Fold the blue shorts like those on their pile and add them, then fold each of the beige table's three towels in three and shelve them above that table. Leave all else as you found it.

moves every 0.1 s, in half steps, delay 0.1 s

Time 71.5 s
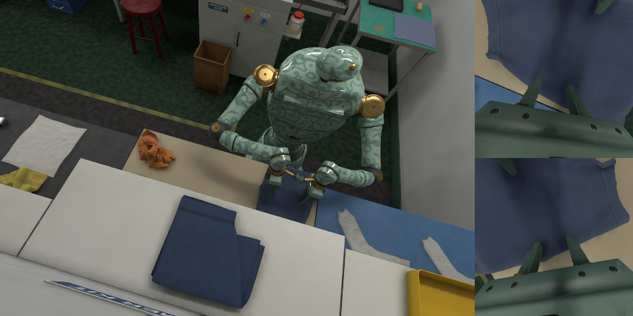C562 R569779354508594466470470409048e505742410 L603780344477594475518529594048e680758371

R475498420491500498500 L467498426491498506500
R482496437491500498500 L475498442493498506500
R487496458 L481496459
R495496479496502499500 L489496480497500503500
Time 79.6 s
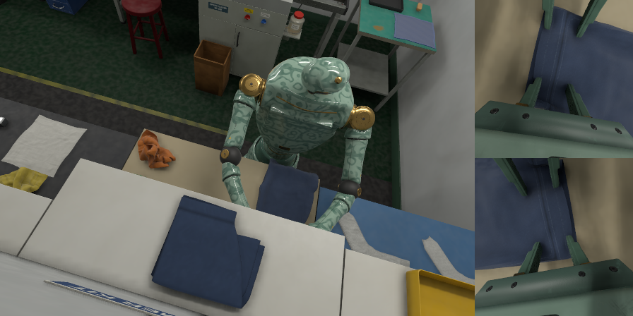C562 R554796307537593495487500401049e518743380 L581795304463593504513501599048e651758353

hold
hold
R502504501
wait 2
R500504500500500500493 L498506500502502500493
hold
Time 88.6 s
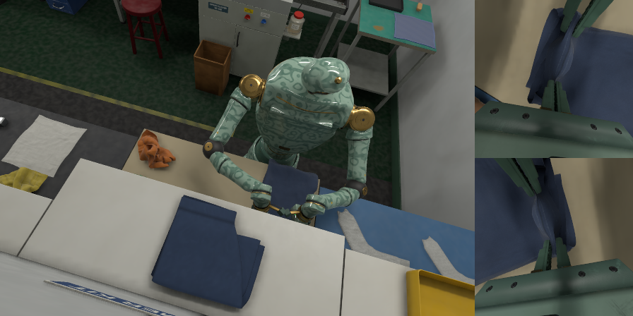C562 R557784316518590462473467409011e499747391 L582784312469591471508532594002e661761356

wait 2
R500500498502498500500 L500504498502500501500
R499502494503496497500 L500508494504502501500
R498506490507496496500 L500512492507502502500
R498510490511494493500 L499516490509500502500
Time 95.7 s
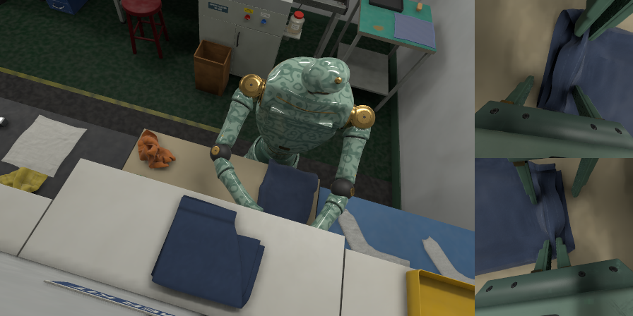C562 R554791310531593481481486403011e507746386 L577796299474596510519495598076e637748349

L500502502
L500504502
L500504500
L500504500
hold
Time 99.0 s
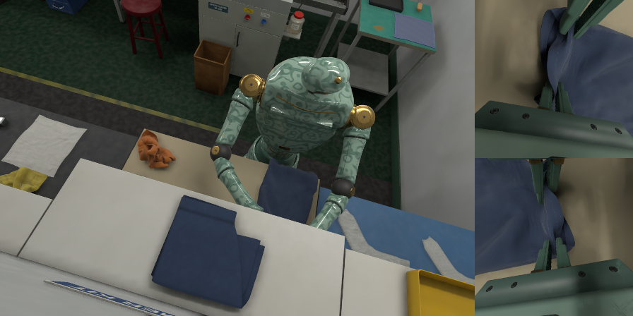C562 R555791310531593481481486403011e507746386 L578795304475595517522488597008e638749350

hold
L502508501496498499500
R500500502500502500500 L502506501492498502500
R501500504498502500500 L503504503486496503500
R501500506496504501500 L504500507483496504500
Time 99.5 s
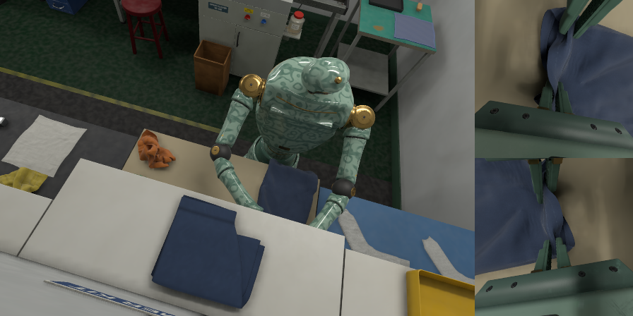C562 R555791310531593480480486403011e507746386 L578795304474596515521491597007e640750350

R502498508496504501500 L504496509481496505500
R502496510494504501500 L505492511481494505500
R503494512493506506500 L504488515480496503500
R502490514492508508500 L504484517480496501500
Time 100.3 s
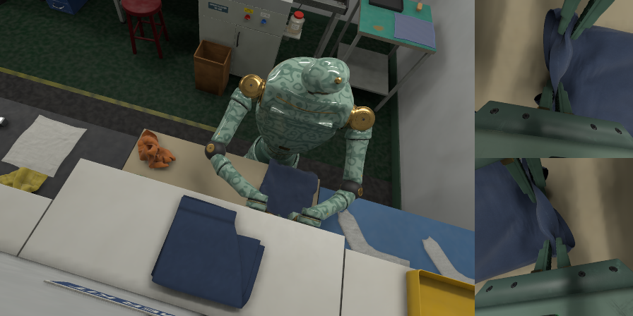C562 R555788314522592468473474407011e501748390 L579790309469594484514521597007e655760354

R502474522489506507500 L507472519482498501500
R502474522491506506500 L505470521484498500500
R504472524492506508500 L506468523487500499500
R504470524492506508500 L506468523489500499500
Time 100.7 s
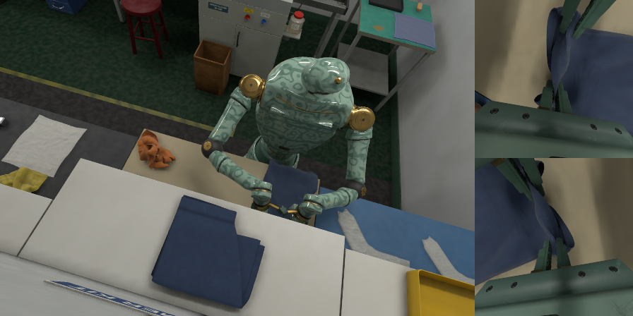C562 R556783319516590460471466411011e498746391 L580784313469590470512535593007e659761355

R504468524493506506500 L506466523491500498500
R503464526493504506500 L506464525491500496500
R503462528493504506500 L507462527489502497500
R506460530491504506500 L507460527489502499500
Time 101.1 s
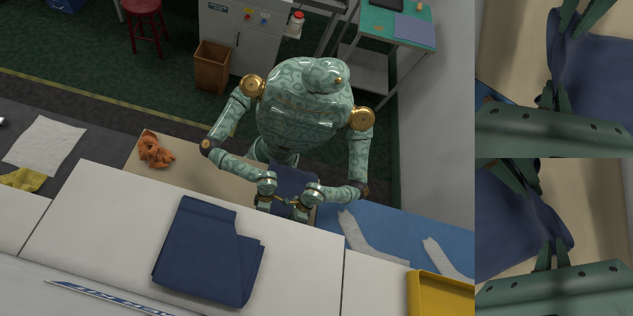C562 R557776324510588454469459414011e495744391 L581777318470588464513541590007e661759354

R506458530492504508500 L507458527489500499500e500486492
R506456530494506508500 L505458528491500498500e497484488
R505460528493506506500 L503460528491500498500e497480486
R505464526495504505500 L504464524491500498500
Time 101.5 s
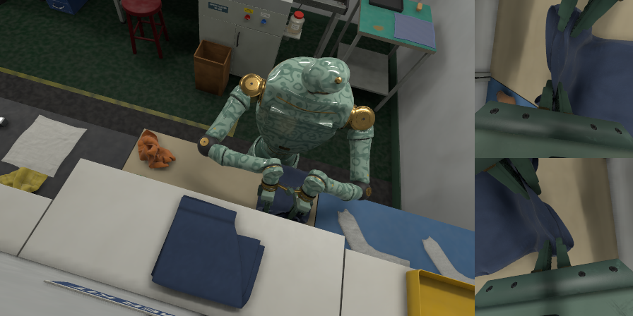C562 R558767330504586449469452418011e494738390 L583768324471585457514548587007e662756352

R503470520497502503500 L504472517
R502478514497502503500 L503480512498500499500
L501490506498500499500
R500496502
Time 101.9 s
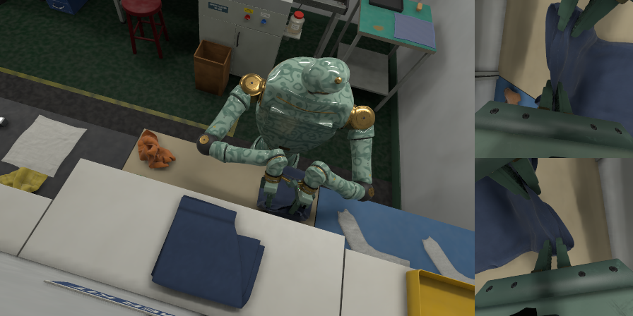C562 R559761334501584445468448420011e493733389 L583762328472584453514552584007e662751350

hold
R500498502
hold
L500498502
R500492502e499482502 L500490502e507478496
R500478502e495460505 L500478502e517450494
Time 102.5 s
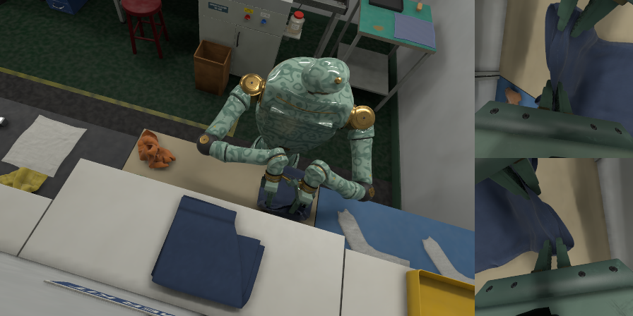C562 R559760334500584445468448421011e493733388 L583761328472584453514552584007e662751349

R500464502e496444509 L502464501498500500500e519430495
R501456504e499438511 L503456503e518424499
R500448502e499432513 L503448503e515418500
R500446502e501434512 L500446502e511420503
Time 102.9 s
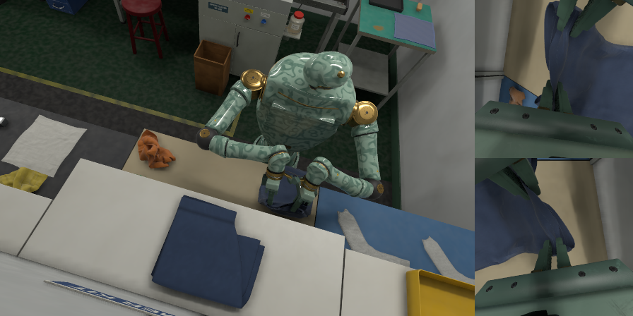C562 R559753334500584445468448421011e493722390 L583755328472583452514553584007e665738348

R500448502e501438512 L500448502e510428506
R499454502e501446512 L502454500e508438508
R499458502e501450512 L502456500e506444509
R500458500e503452512 L500458500e506446509
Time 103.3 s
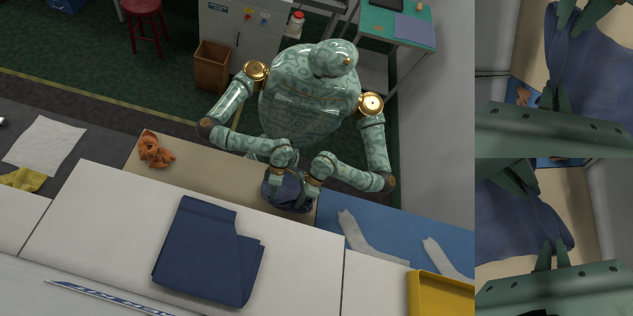C562 R559742335500584445468448421011e493708392 L583744328472583453514553584007e667722349

R500456500e503450512 L500458502e504444509
R500456502e503450512 L500456502e504444509
R500458502e503452512 L500456502e504446509
R500458500e502450510 L500456500e504446509
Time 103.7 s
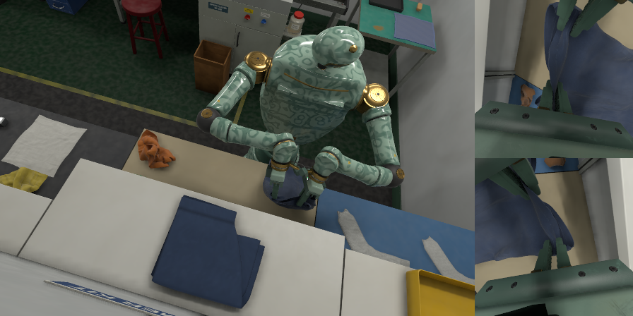C562 R559733335500584445468448421011e494698395 L583735328472583453514552584007e668710351

R500458500e502450510 L500456500e504446507
R500458500e502452510 L502458500e504446507
R500458502e502454510 L502458500e504446507
R500460502e502454510 L500460500e504446507
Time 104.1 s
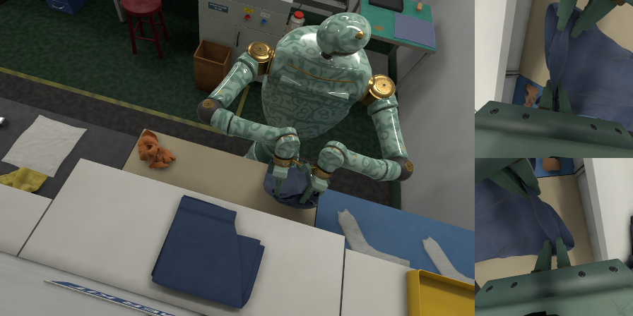C562 R559725334500584445468448421011e495687397 L583726328472583453514552584007e669699353

R498468500e502456510 L500466500500500500500e504450507
R498478500e501468506 L500478500e503462505
Re501484504 Le502478501
hold
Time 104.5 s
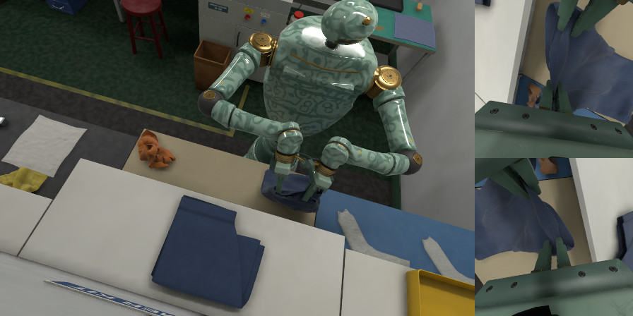C562 R559718334500584445468448421011e496679399 L583719328472584453514552584007e670688354

R500498500
hold
hold
hold
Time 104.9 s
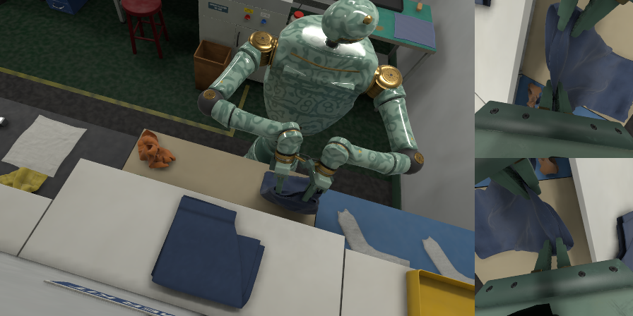C562 R559718334500584445468448421011e496678399 L583719328472584453514552584007e670687354

hold
hold
hold
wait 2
R500484502497500503500 L503482503496500501500
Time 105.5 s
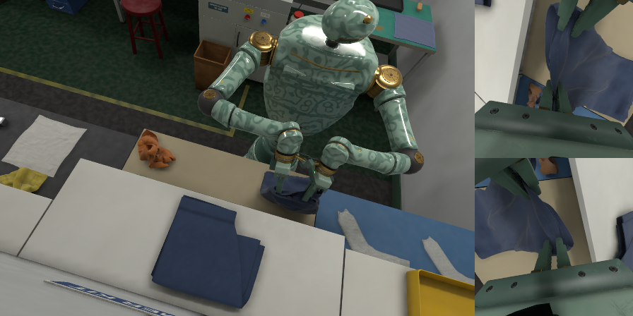C562 R559718334500584445468448421011e496678399 L583719328472584453514552584007e670687354

R501468504493500504500 L503466505492500502500
R502450508489500505500 L503448505488500501500
R501440510485500506500 L502436508484500502500
R501430510484500508500 L502426508482500503500
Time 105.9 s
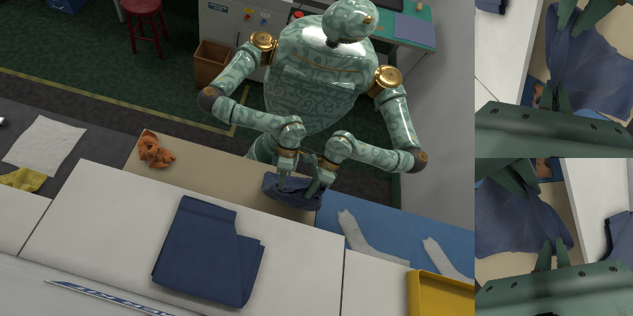C562 R559710335498580440470442424011e495675399 L584711329471580448514558581007e670684354

R502424508484500508500 L502422508480500501500
R504422507482500509500 L501420506480500501500
R502422508482500509500 L501418506480500503500
R501422506482498509500 L501418506480500503500
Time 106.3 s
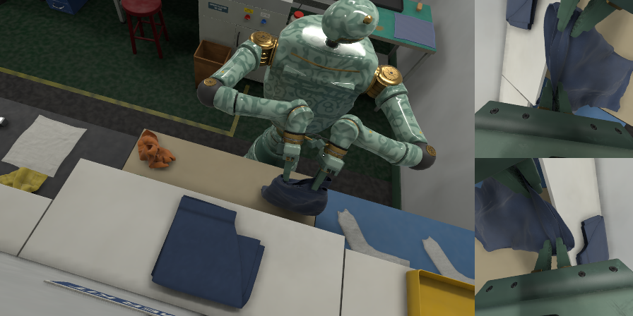C562 R560694337494571430474431432011e495666399 L584695330469572437513568572007e670675353

R501420504481500507500 L501418504478500504500
R499420504482500509500 L500420502478502504500
R499420502482500509500 L500418500480500503500
R500420500481498507500 L500418500480500503500e492468502
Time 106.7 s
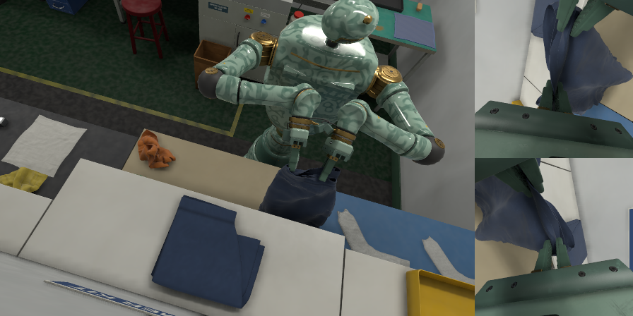C562 R560677337490561421479421442011e496656400 L584678331467560427511579561007e669666353

R500420498481498507500 L498416500478502504500e497468503
R498420499481498507500 L498418499478504504500e497472503
R498418500481498507500 L498416499480504503500
R496418501481496507500 L498418500480504503500
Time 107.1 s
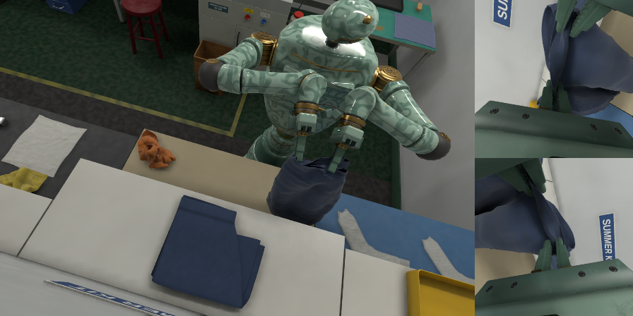C562 R559658337489547413484412455010e497647402 L584658330464547419510588547007e668657354

R496418501481496507500 L496418501478502504500
R496416499481498507500 L496416499479502505500
R496418499481498507500 L498416499481504505500
R498418500481496507500 L498418500480504503500
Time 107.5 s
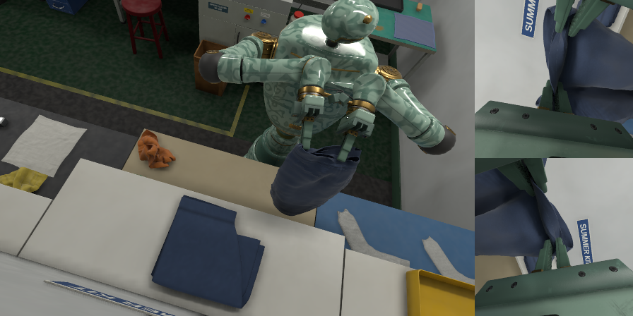C562 R559643336489536407489407465009e497643404 L583643330462536415509593535007e667652355

R498418500481496507500 L498418500478504504500
R496418501483498506500e505488503 L496416501481504505500
R496418501483498504500e507488502 L496418501483504504500
R498418500485496504500 L498418500483502504500
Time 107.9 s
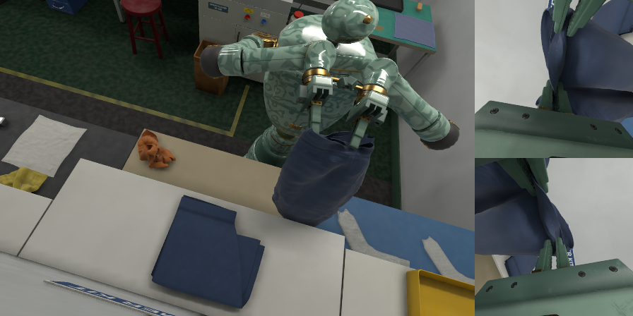C562 R558626336490524403495403477009e498639405 L582625330458523412507597522007e666647356

R498418500485496504500 L498418500483502506500
R496420501485496504500 L496418501485504506500
R496420501485498504500 L496418501485504504500
R498428500486498502500 L498426500485504504500
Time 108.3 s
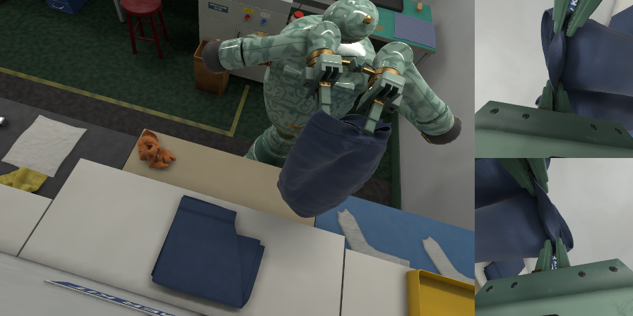C562 R557608336492513401498401487009e500635407 L581608329456513411504599512007e663642358

R498438500486498502500 L500436500487502505500
R498452500488498503500 L498450500489502505500
R498466500 L498464500
R498482500 L500482500494500501500
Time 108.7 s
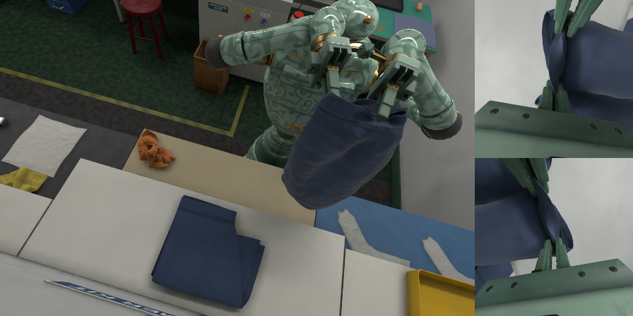C562 R557596336493504400500400496009e501632407 L581596329454504411502600504007e661638360

R500494502498500500500 L500494502496500501500
hold
hold
R500498502
